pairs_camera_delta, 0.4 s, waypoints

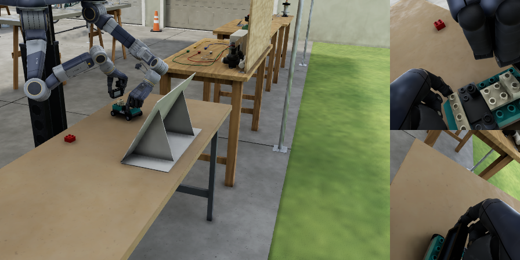R -381 -182 1813, -3 91 40, 56 -32 76, 38, tips 17 11 124, 15 84 125, 6 45 63, -10 43 56, -22 41 51. L -296 -103 1789, -25 82 52, 55 -32 77, 38, tips 15 -11 124, 15 -84 125, 6 -45 63, -10 -43 56, -22 -42 51. Base. Camera 684, 4 -92 -40

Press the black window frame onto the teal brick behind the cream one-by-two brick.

R: position x=+0 y=+5 z=+4 rotation rx=+0.0 ry=-0.9 rz=-0.6 grip=-15 thumb thumb_x=+1 thumb_y=+22 thumb_z=-3 index index_x=+3 index_y=-22 index_z=-3 middle middle_x=+0 middle_y=+0 middle_z=+0 ring ring_x=+0 ring_y=+0 ring_z=+0 little little_x=+0 little_y=+0 little_z=+0 | L: position x=+0 y=+0 z=+0 grip=-15 thumb thumb_x=+1 thumb_y=-23 thumb_z=-4 index index_x=+1 index_y=+21 index_z=-3 middle middle_x=+0 middle_y=+0 middle_z=+0 ring ring_x=+0 ring_y=+1 ring_z=+0 little little_x=+0 little_y=+0 little_z=+0 | base forward=+0 left=+0 turn_left=+0.0
